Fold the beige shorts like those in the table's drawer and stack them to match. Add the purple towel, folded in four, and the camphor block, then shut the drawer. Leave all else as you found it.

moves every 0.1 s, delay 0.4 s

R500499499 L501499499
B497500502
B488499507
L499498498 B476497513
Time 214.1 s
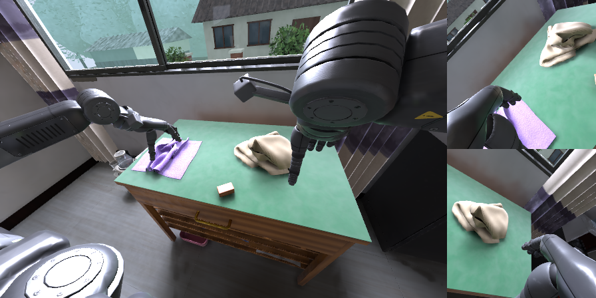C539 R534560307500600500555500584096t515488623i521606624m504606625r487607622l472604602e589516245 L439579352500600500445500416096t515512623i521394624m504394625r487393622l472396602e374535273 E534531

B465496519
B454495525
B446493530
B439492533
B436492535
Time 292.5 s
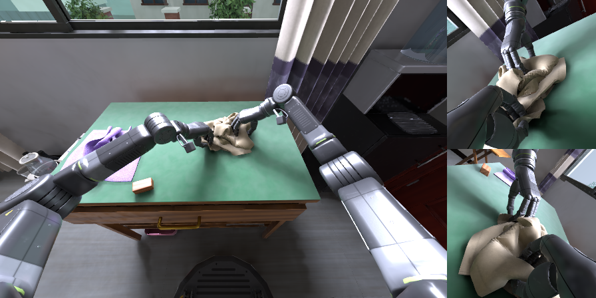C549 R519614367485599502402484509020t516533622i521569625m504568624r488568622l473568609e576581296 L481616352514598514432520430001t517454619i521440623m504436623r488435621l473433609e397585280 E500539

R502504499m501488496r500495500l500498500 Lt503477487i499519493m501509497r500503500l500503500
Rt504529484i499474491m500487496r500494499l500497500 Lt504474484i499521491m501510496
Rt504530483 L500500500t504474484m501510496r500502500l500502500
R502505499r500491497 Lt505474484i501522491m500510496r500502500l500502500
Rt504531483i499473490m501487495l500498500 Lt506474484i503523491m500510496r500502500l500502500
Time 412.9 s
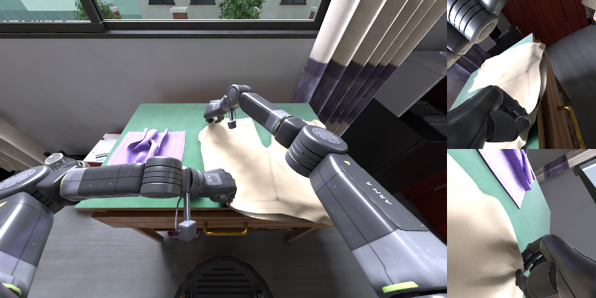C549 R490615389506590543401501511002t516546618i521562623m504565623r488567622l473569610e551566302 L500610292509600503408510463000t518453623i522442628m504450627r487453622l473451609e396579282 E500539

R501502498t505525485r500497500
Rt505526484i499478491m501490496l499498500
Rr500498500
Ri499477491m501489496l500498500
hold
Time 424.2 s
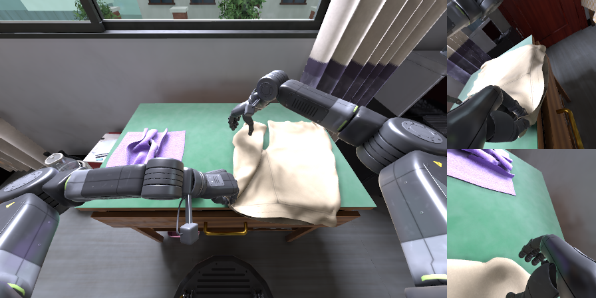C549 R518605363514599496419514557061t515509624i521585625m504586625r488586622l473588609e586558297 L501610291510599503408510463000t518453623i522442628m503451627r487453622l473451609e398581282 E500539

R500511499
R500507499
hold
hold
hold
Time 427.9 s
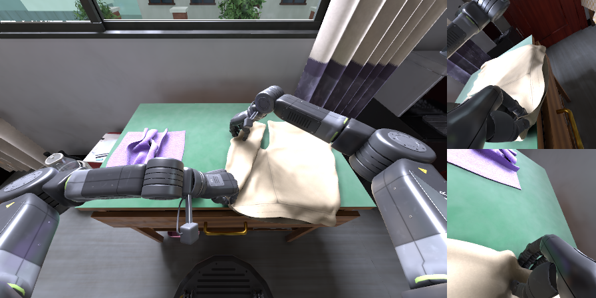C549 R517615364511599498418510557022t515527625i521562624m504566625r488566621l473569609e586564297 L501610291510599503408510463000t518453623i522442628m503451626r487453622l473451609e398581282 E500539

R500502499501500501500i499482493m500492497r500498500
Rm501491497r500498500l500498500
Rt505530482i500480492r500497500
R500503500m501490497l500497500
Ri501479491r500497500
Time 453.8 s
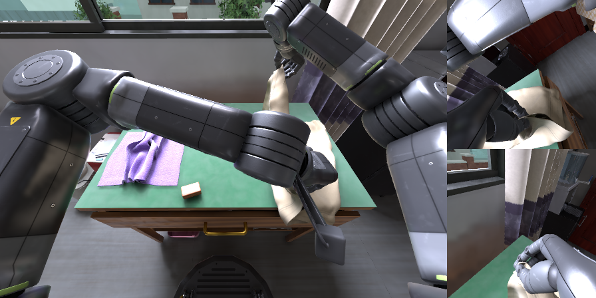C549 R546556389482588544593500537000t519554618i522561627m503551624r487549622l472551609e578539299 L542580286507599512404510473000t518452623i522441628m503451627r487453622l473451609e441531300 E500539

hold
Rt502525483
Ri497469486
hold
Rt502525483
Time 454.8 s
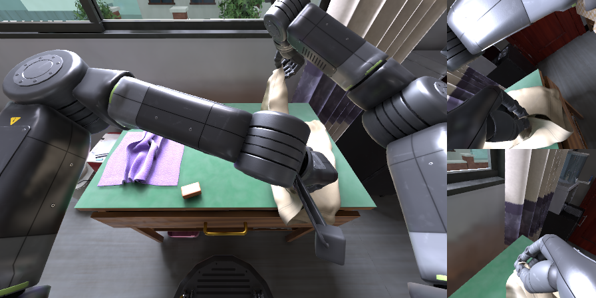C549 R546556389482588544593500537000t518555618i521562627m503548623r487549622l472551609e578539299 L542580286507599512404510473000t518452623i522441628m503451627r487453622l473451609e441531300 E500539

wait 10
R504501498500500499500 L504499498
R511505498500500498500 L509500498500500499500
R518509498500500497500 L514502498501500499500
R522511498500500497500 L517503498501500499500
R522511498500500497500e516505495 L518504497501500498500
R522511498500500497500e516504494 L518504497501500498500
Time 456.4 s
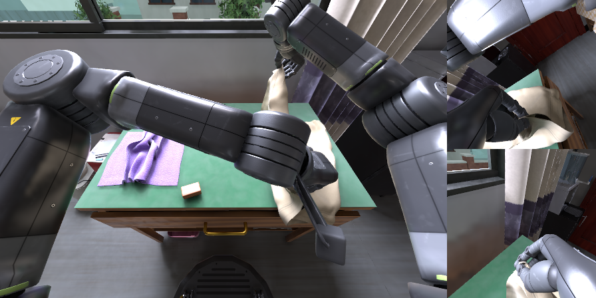C549 R547556389482588544593500537000t518556618i521562627m503548623r487548622l472551609e579539299 L543580286507599512404510473000t518452623i522441628m503451627r487453622l473451609e442531300 E500539

R521511498500500496500 L516504497
R521513498499500496500 L516504497501500498500
R521514498499500496500 L515506497501500498500
R522514498500500497500 L514506498501500498500
R521513498500500497500 L514506498502500498500
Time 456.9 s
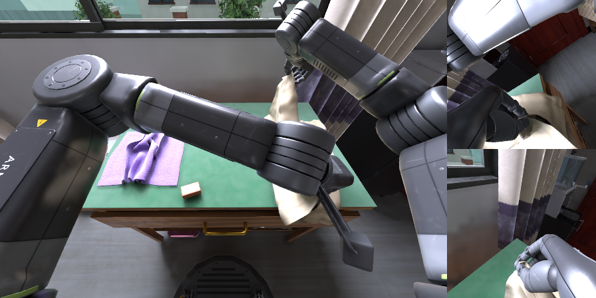C549 R557562389487589544593495537000t518556618i521562627m503547622r487548622l472551609e586542297 L551582286509599514405512473000t518452623i522441628m503451627r487453622l473451609e449532300 E500539

R521514498 L514506498502500497500
R520514498499501498500 L513507498
R520515498499501498500 L512508498501500498500
R520515498499500498500 L512509498502499497500
R520515498500500498500e511505494 L512510498502499497500
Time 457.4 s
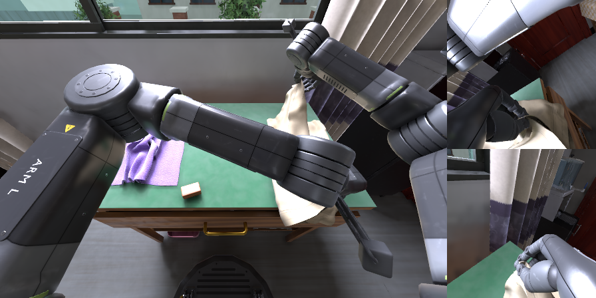C549 R569570388492590544592490537000t518556618i522562627m503547622r487548622l472551609e593546294 L559585285511598516405515473000t518452623i522441628m503451627r487453622l473451609e457535300 E500539

R520516498500500498500 L511510497502500497500e510516500
R519516498499500498500 L511510498502500497500e509523500
R519517498499500498500 L510510498e508523500
R518516498499500498500 L509510498501500498500
R518517497 L509511497501500498500e507521499
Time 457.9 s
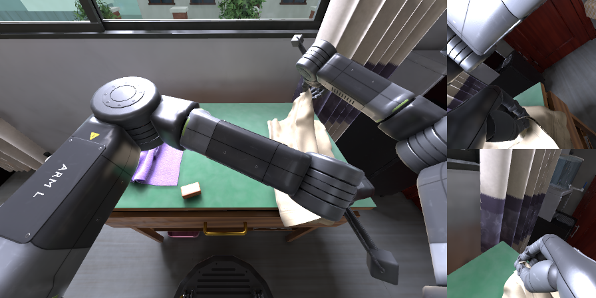C549 R580578388495590543592488537000t518556618i522562627m503547622r487548622l472551609e599550291 L566590285515597518406520473000t518452623i522441628m502451627r487453622l473451609e462540300 E500539

R518517497499500499500 L509511497501500497500e507526498
R517518497 L508512497e507526497
R517518498499501499500 L507512498501500498500e506525497
R516519498 L507512498e506527496
R517519498499500499500 L507513498501500498500e506525495
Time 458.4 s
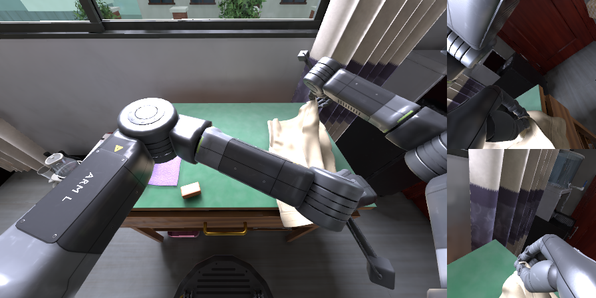C549 R589587387498591541592485537000t518556618i522562627m503547622r487548622l472551609e604554288 L572596284519596520407524473000t518452623i522441628m503451627r487453622l473451609e467550300 E500539

R517519497498500499500 L507513498e505525494
R515519497 L506513497501500498500e504528493
R513517497 L505512497e503527493
R511515498499500499500 L504510498e503522493
R509510498 L503508499500500499500e502517494
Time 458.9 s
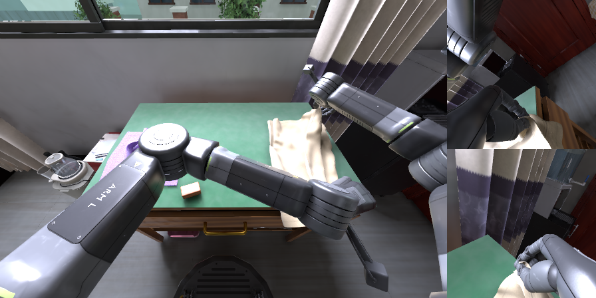C549 R598597387499592540592485537000t518556618i522562627m503547622r487548622l472551609e607557285 L576602284522595521407527473000t518452624i522441628m503451627r487453622l473451609e469563298 E500539

R505508498 L501506499e501514495
hold
L499500499
hold
R499498499
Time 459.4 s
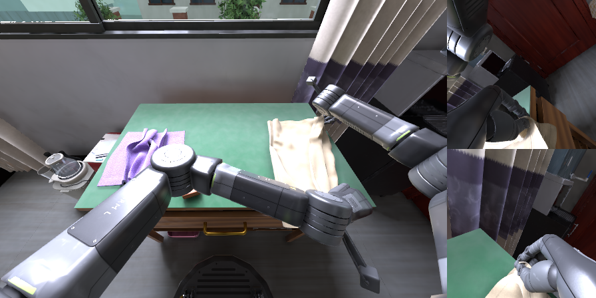C549 R605606386500593538592485537000t518556617i522562627m503547622r487548622l472551609e608561283 L579609283523595522408529474000t518452624i522441628m503451626r487453622l473451609e471575295 E500539

hold
hold
hold
hold
hold
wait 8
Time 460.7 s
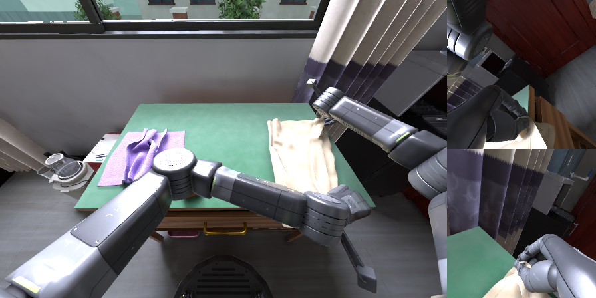C549 R606607386500593537592485537000t518557617i522562627m503547622r487548622l472551609e608561283 L579610283524595522408529474000t518452623i522441628m503451626r487453622l473451609e471577294 E500539

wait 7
Ri497470487 Li496532486
Rt502517489i498472488m501498498r500503500l500502501 Lt502470480i496529488m502506495r500498500l499498501
Rt499496500i498488494m501509501r500508500l499510501 Lt499493494i498513495m501492499r500492500l498491501
Rt497472507i499504498m500516502r500519500l500518501 Lt496522502i499496497m500481501r499482500l499480501
Rt497465507i500509498m500519502r500521500l501520500 Lt494529502i498488498m498476502r500479501l500478500
Rt496462507i500511499m501521503l501514499 Lt493533502i497488497m499476502r501487500l501485499
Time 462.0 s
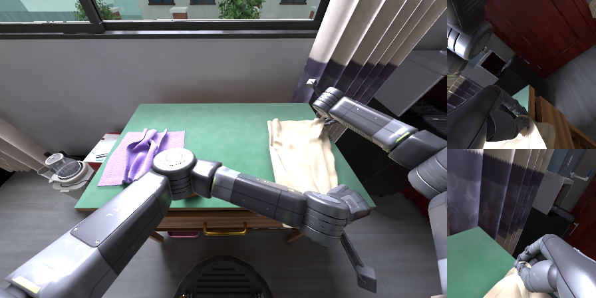C549 R606607386500593537592485537000t518557617i522562627m503547622r487548622l472551609e608561283 L579610283524595522408529474000t519449623i523439628m503455625r487453622l473451609e471577294 E500539

Rt498479502i500510500m502518502l501507499 Lt497518501i498492499m500486500r501491499l501493499
Rt500494500i500503500m501507501r500503500 Lt499505500i499499499m500496499l501497499
Rt500502500i500499500m500501500l500501500
Rt500504500m499497500 Lt501497500i500501500m500502500
hold
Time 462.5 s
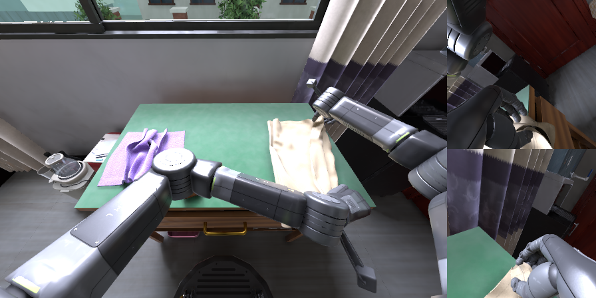C549 R606607386500593537592485537027t515526624i521570625m504566624r487570622l473572610e608561283 L579610283524595522408529474029t515474624i522428626m504431626r487432622l472428610e471577294 E500539

Li500501500
Rt500504499i500499500r500495500l500496500
Rt501509499i500497500m500498500
Rl500496500
Rt500505500r500498500l500497500
Ri500498500m500498500r500497500l500497500
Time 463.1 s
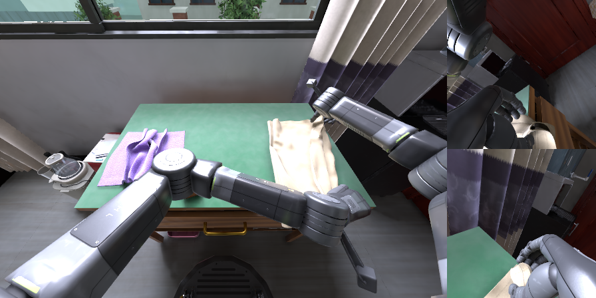C549 R606607386500593537592485537036t515522624i521572625m504573625r487572622l473574609e608561283 L579610283524595522408529474035t515478624i521428625m504428625r488428621l473425609e471577294 E500539

Rl500497500
R499493499t500499500m500498500r500497500l500497500 L499493499
R499483499r500498500 L499484499
R499472499m500499500r500498500l500498500 L499474499
R499467498t500493501i500504501m500503500r500508500l500508500 L499467500e504480505
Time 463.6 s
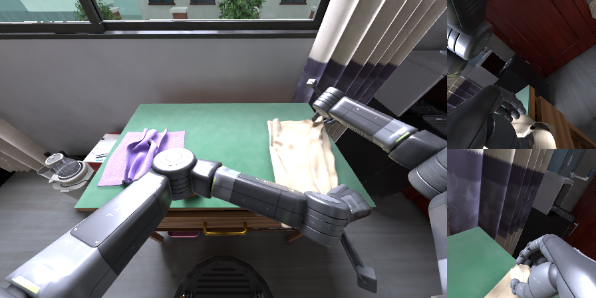C549 R606607386500593537592485537025t515530624i521569625m504570625r487566622l473568609e608561283 L579610283524595522408529474035t515478624i521428625m504428625r488428621l473425609e471577294 E500539

R499470499499499500500 L498470500500499500500t500506500i500494500m500493500r500493500l500494500e503473506
R499482499499498500500i500503500 L498482499t500508500i500492500m500492500r500492500l500493500
L499493499t500507500
hold
L499499499
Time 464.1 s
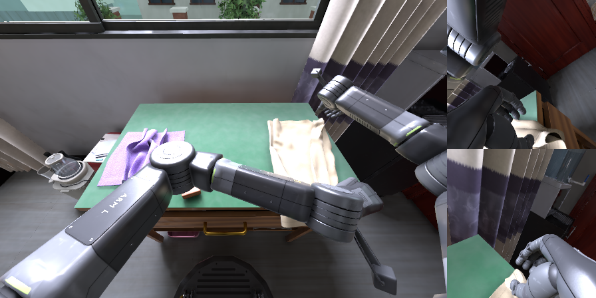C549 R606597386500593537592485537029t515526624i521570626m504570625r487567622l473570610e609558283 L579599283524595522408529474035t515478624i521428625m504428625r488428621l473425609e472572295 E500539

R499498499
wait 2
R493502492498502500500t500506500i500497500m500496500r500495500l500497500 L496502506498501500500t500495500i500503500m500503500r500504500l500504500
R486506484496503500500t500507500i500491500m500490500r500490500l500491500 L493505513496502500500t500490500i500509500m500509500r500509500l500510500
R479510477494504500500t500507500i500489500m500489500r500494500l500489500 L489508521494503501500t500488500i500512500m500511500r500512500l500512500
R475512473493505501500t500506500i500495500m500495500r500494499l500495500 L487510525493503501500t500489500i500511500m500511500r500511500l500512500
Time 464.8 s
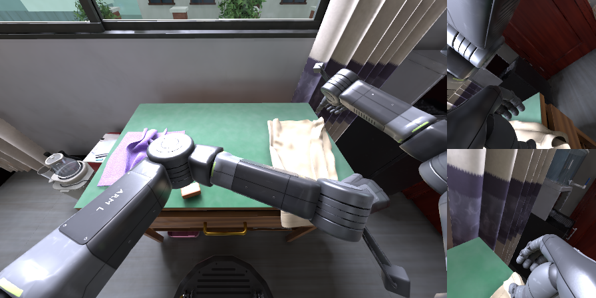C549 R606594386500593537591485539034t515522625i521571625m504572625r487572622l473574609e609556283 L579597283524595522408529473050t515486624i521420625m504420625r488420621l473419609e472567296 E500539

R473513470493506501500t500501500r500496500l500496500 L486512528493503501500t500490500i500511500m500511500r500511500l500510500
R472514469493506501500t500509498i500496499m500498499 L486512528492503501500t500498499i500501500m500501500r500504500l500503500
R472514470492506501500t500502500i500498500m500498500e495503504 L486511527492504501500t501483495i500509498m500504499r500504500l500503500
R473514470492506501500t500507498i500497499m500498499 L487511527492504501500t500498500i500503500m500503500r500502500
R475512473493506501500t500498500i500500501m500500501 L488510524493503500500
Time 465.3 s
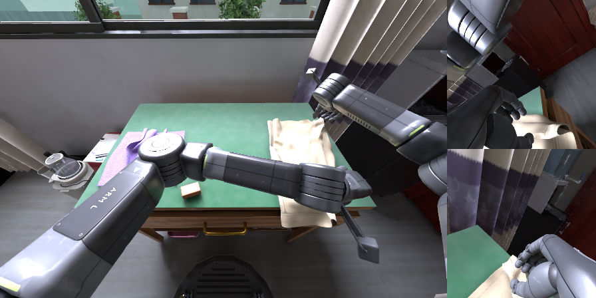C549 R599598378501595530593488535017t515530625i521562625m504562625r487564622l473564609e609558283 L575600290523596514407526474028t515474624i521432625m504431625r488432621l473431609e465569298 E500539

R479511477494505501500 L489509521494502500500t500504501m500500501
R484507482495503500500 L491506515496502500500t502484494i500509497m500504498e494500501
R488505487496502500500t500499501 L494504511497502500500t500500501i500501500m500501500
R493502492m500500499 L497501505t500496499i500503499m500502499
L498500501t501491497i500505498m500504499
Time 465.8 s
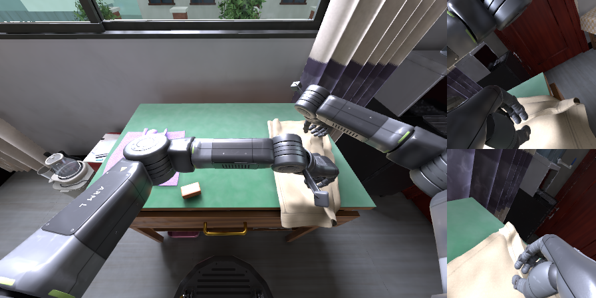C549 R586606363502598518596493526009t515536623i521560625m504560625r487561622l473562609e608560284 L569607304522598500405522477011t515465623i521440625m504438625r488439621l473437609e457571300 E500539

Lt499505502i500497501m500499501
Lt499508503
hold
R499501500 L500502499m500499500
R500506499 L500507499500500501500
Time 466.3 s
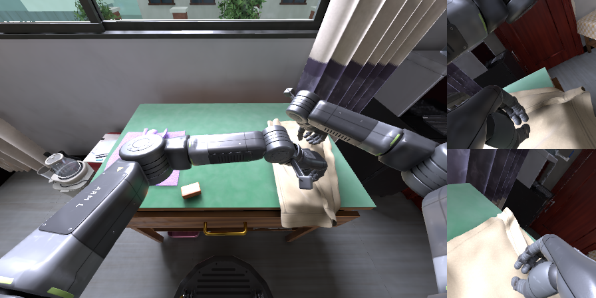C549 R581609357502599513597495523012t515533625i521560626m504560625r487561622l473562609e607562285 L567609308522597494405520478001t516458622i521445624m504441624r488439621l473437609e455571300 E500539

R501510498 L502511499
R504510498500501500500 L505510499
R506507498 L509507498501499500500
R510503497 L512503497
R513499495 L515500495
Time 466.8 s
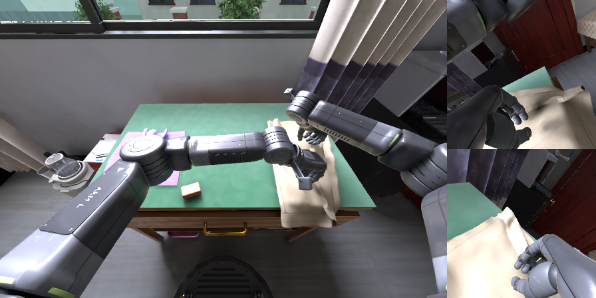C549 R581610357502599513597495523012t515533625i521560626m504561625r487561622l473562609e606562285 L567610308522597495405520478011t515466625i521440625m504440625r488439621l473437609e455572300 E500539

R515498495 L516499494500500498500
R515498495 L516499495501500496500
R515499495e509496492 L515499496501500494500
R515498495 L515498496502500493500
R516498495 L515498496502500493500
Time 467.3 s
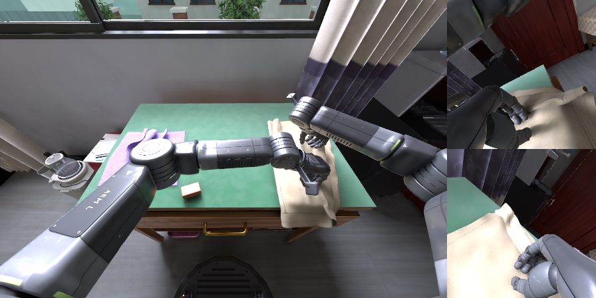C549 R586614356502599513597495522012t515533625i521560626m504561625r487560622l473562609e609564282 L572614308521598495405520477012t515466625i521440625m504440625r488439621l473437609e460573298 E500539

R515498495 L514498496502500493500t500500499
R513498496 L513498496501500494500
R510498496 L510498497501500495500
R507498497 L507498498501500496500
R504499498r500501499 L503498499r500502500l500502500
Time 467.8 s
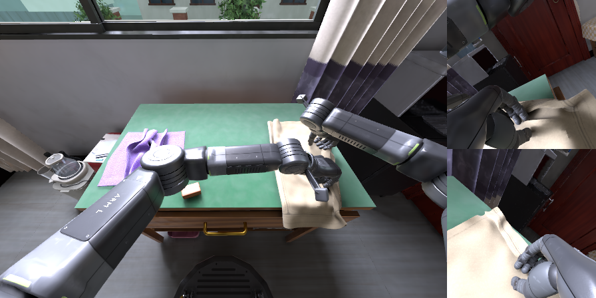C549 R594614354502599513597495522012t515533625i521560626m504561625r487560622l473562609e614562278 L580614306530595497407528478012t515467625i521440625m504440625r488439621l473437609e465576296 E500539

R501499499 Lt501496499i500502499m500501500r500506500l500506500
R500499499 L500499499t500499500i501500500m500500501r500500501l499500500
Lt501498500i500501500m500501500r500503500l500503500
Lt501494498i500503499m500502499r500502500l500502500
Rr500500501 Lt500501501i500499501m500500499r500498500l500498500
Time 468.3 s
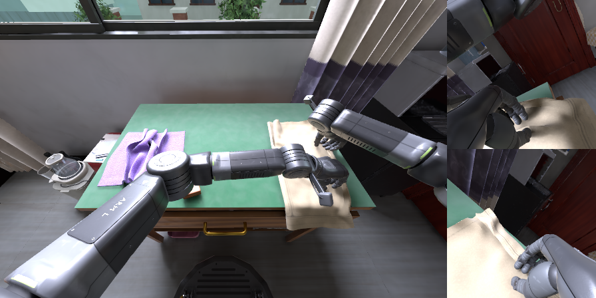C549 R598614353502599513597495522012t515533625i521560626m504561625r487560622l473562609e616562275 L585613306537593499409536478012t515467624i521440625m504440625r488439621l473437609e467579295 E500539

Li500498500m500499500r500496500
hold
Lt500502501i500499500
hold
R500498499 Lt500502500
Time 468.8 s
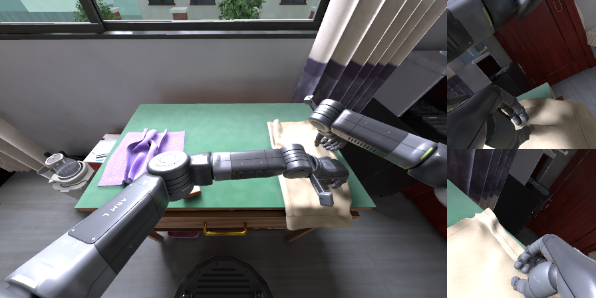C549 R599614353502599513597495522012t515533625i521560626m504561625r487561621l473562609e616562275 L586614306537593499409536478007t516463623i521442625m504441625r488443622l473441609e468579295 E500539

R504498500
R509498500 Lt500501500
R513498502
R516498504500499500500
R515497507
R513497509
